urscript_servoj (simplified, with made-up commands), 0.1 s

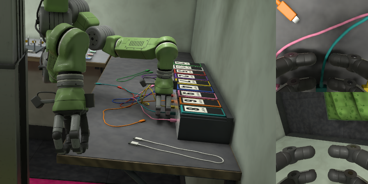R joints 80 -12 45 89 139 121 -21, 163 -661 129, 8 -40 -91, 21 90 -38, 15, tips 18 -16 130, 18 16 130, -18 15 130, -18 -16 130. L joints -41 17 30 51 137 119 81, 476 -131 20, 5 2 -100, 16 99 2, 15, tips 18 16 131, 18 -16 131, -18 -16 131, -18 15 131. Torso joints 743. Base. Camera 190 -1385 523, 14 94 -31, 99 -12 8
right: servoj([1.3996, -0.2041, 0.7866, 1.5507, 2.4224, 2.1160, -0.3600])
right: rq_move(224)
right: set_thumb([0.018, -0.016, 0.130])
right: set_index([0.018, 0.016, 0.130])
right: set_middle([-0.018, 0.015, 0.130])
right: set_ring([-0.018, -0.016, 0.130])
left: servoj([-0.7138, 0.3016, 0.5280, 0.8828, 2.3937, 2.0739, 1.4138])
left: rq_move(224)
left: set_thumb([0.018, 0.016, 0.131])
left: set_index([0.018, -0.016, 0.131])
left: set_middle([-0.018, -0.016, 0.131])
left: set_ring([-0.018, 0.015, 0.131])
set_torso([0.743])
set_base([0.000, 0.000, 0.0000])

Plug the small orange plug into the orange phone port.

right: set_thumb([0.018, -0.016, 0.131])
right: set_index([0.018, 0.015, 0.131])
right: set_middle([-0.018, 0.015, 0.131])
right: set_ring([-0.018, -0.016, 0.131])
left: servoj([-0.7143, 0.2932, 0.5386, 0.8892, 2.3864, 2.0866, 1.4067])
left: set_thumb([0.018, 0.015, 0.131])
left: set_index([0.018, -0.015, 0.131])
left: set_middle([-0.018, -0.015, 0.131])
